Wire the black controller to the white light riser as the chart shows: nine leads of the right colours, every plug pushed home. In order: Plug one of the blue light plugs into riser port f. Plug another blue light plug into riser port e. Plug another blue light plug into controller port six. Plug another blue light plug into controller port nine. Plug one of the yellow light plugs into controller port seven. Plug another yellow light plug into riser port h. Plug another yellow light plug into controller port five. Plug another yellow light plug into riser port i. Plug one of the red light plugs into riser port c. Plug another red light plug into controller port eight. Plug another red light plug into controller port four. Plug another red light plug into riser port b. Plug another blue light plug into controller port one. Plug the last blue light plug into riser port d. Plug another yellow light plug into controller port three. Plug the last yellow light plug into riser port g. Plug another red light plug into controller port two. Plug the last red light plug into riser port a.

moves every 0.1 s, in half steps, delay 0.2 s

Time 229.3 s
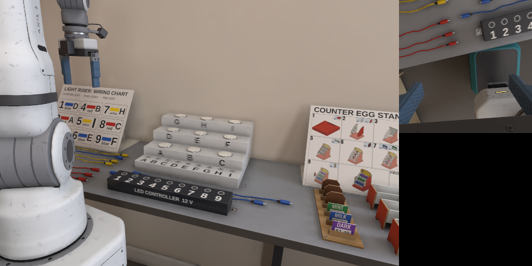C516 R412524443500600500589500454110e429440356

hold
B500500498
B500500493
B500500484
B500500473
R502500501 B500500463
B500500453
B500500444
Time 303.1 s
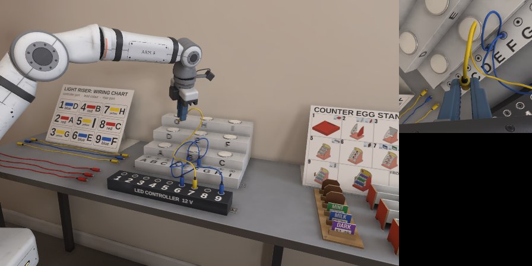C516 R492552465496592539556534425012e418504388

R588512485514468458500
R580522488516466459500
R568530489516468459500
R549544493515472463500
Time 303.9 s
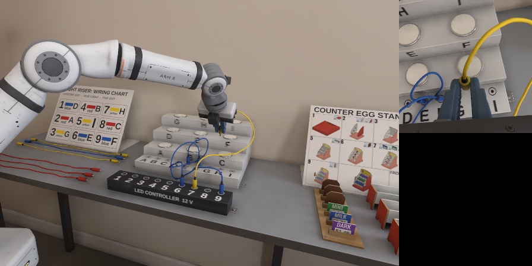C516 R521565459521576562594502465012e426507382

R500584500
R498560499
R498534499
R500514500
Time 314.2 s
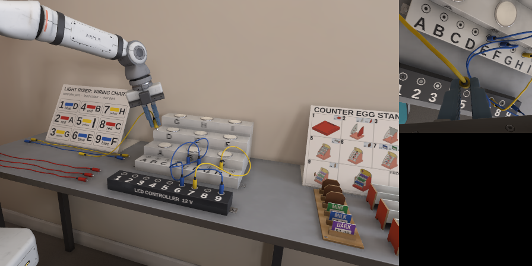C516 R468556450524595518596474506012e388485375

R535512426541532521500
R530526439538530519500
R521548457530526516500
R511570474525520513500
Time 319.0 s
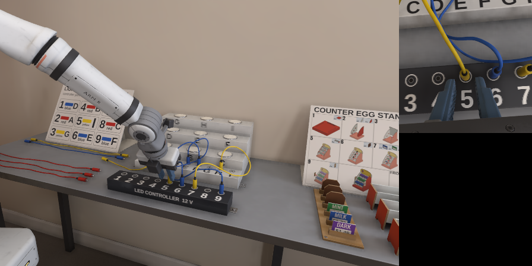C516 R477584426517585550595500468025e396486366

R495402498499506506500
R492412503496512514500
R484432511491520525500
R476452520490526533500
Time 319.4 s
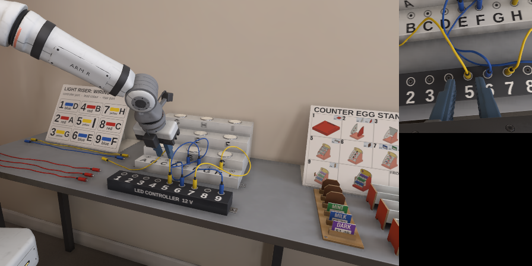C516 R476567426515586549593504463025e388483362

R465468530488530536500
R457480538487532540500
R450490543488532541500
R446494548488534541500
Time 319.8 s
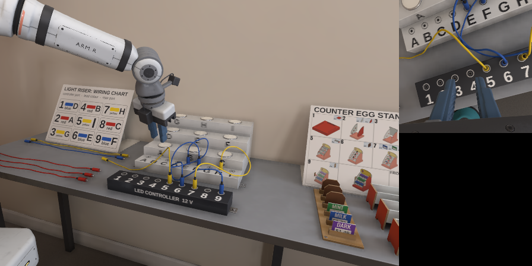C516 R469559432501592539579523443025e389484365

R441498554488534541500
R439504558488532541500
R436508559488532541500
R434510560488532541500
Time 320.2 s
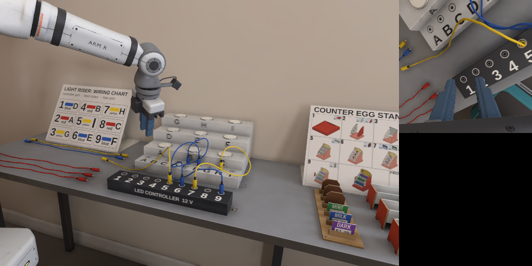C516 R457558443482593533553537424025e392486371

R432514564488532541500
R434516565488534541500
R433520566488534541500
R433524566488532541500
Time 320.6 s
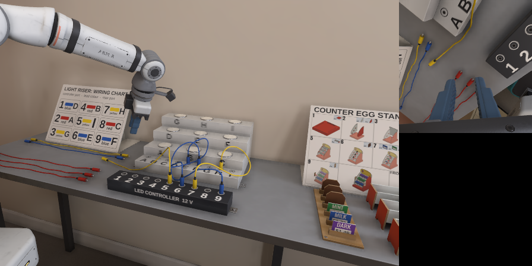C516 R442561457463588531520540411025e396489379

R433528566488532541500
R433532566489534539500
R436536565489534539500
R438542564488534541500
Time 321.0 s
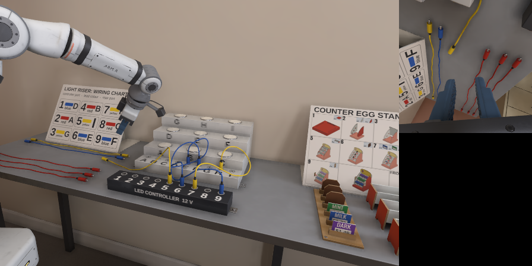C516 R428567471447577534487532406025e398493387

R442550562488534541500
R445554559489532539500
R450562552490530537500
R460568546490528533500
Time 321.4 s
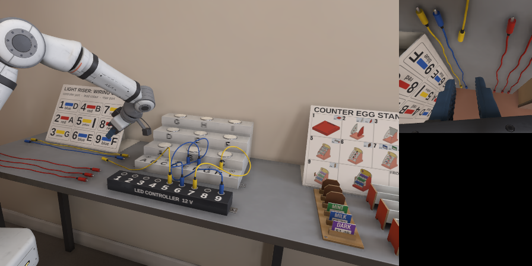C516 R415577485435563542457515411025e401498396

R472568533494522524500
R481562522496514514500
R490548513499506506500
R495530506
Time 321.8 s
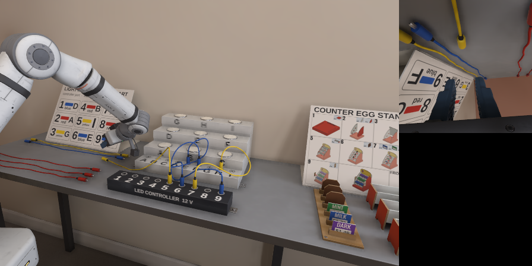C516 R408591493431553550442501419025e404504404

R500514500
hold
hold
R499502502
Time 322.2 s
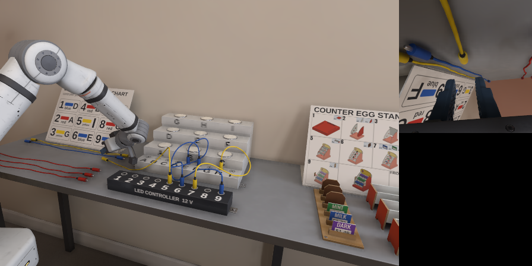C516 R408595493431553550441501419025e405506406

R493510506498500499500
R490522509
R489532510499498502500
R491536511
R492532507500498500500
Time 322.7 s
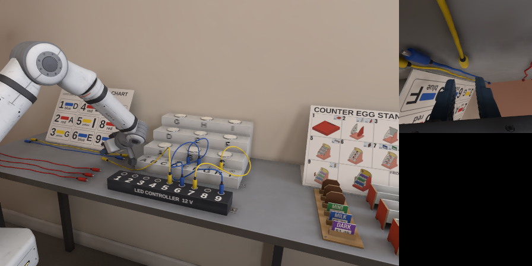C516 R406599495431553550441500419025e405508409

R497522501
hold
R500504500
R500502500498500499475
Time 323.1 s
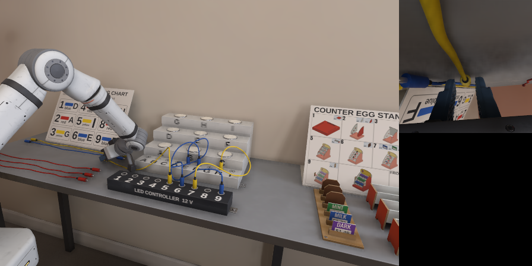C516 R405605496430553549443500418025e406511411

hold
hold
hold
hold
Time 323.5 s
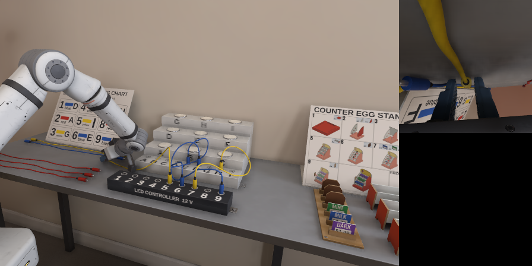C516 R405605496431553549442500418013e406511411

hold
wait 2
R499490497
R503474497501498498500
R513446495503494493500
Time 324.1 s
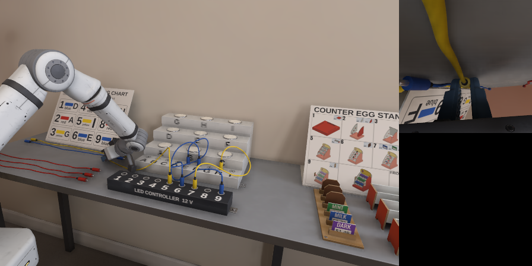C516 R405604496430553548442499418012e406510411

R526426490504488486500
R545416483506480476500
R564416478509474469500
R580424472511472466500
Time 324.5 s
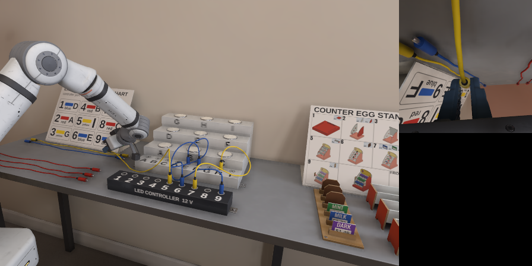C516 R411590494432559544450508414012e404505405

R588434469512470464500
R595442468512470464500
R599448465511470466500
R603454465511470466500
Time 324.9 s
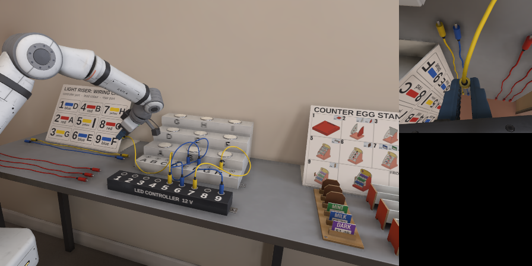C516 R432574486442574535478527406012e406503400

R605458466511470466500
R608464465511472466500
R608466465511472466500
R610468466511470466500
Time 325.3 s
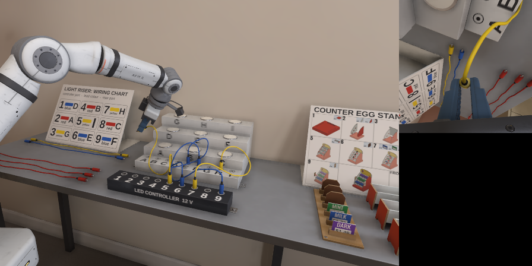C516 R452566479454583531503536407012e413505398

R611472467511470466500
R613476467511472466500
R612478465512472464500
R614480466513470462500
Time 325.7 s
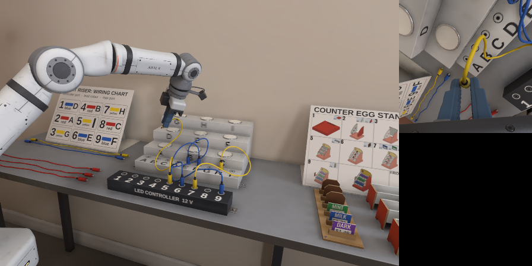C516 R476559472469591529533539414012e421511397

R614482466513468462500
R615488468513468462500
R612490469513468460500
R607496471513468460500
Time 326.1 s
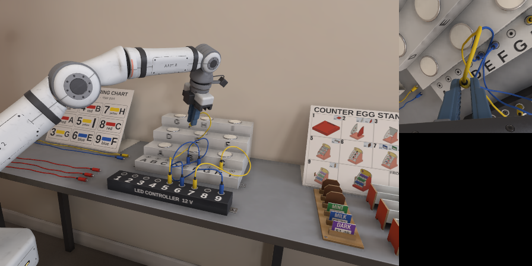C516 R501556464488594533562533429012e432519395

R600502472513468460500
R589512476513466460500
R576520481513466460500
R555536490512472464500
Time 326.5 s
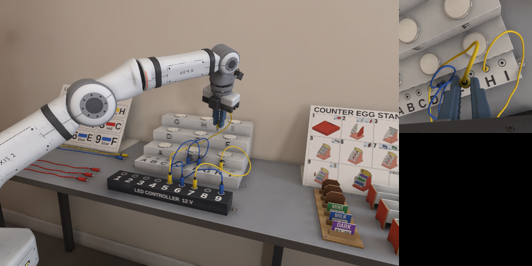C516 R523556458505591541585517450012e440527392

R537556495509478469500
R519580497506486481500
R507596499504494491500
R500596500
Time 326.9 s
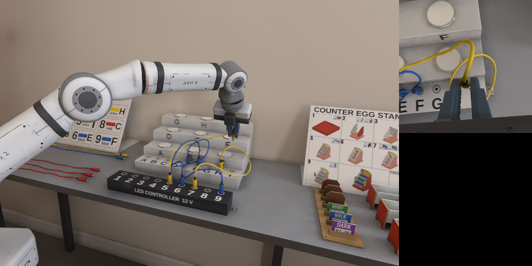C516 R532568456517585549594501467012e438521387

R498580499
R498556499
R499532502
R497512501
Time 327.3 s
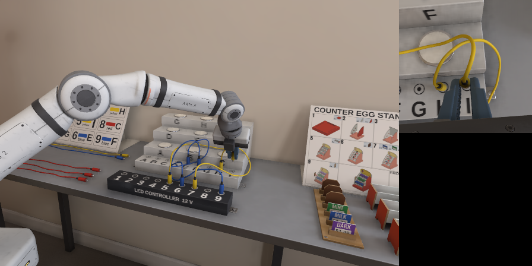C516 R532586456518585550594500467012e438522387

R498504499
hold
R500500500
hold
R500510500
